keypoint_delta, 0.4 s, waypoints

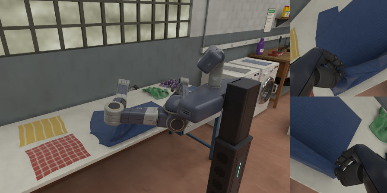R 247 722 1454, 16 96 -21, -60 26 75, 0, tips 15 48 120, 21 60 125, 4 59 124, -12 55 121, -28 56 109. L -144 642 1169, 20 95 -25, 59 -32 -74, 0, tips 18 -50 120, 26 -59 126, 5 -55 124, -12 -52 122, -28 -54 110. Base. Camera 1611, 0 40 92, 100 0 0

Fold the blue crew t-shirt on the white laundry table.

R491499510503500499503500499t504521489i499481492m501491496r500500500l500501500 L483506521503498497503499497t502479488i494520491m500507497r500500500l500500500 B500500500
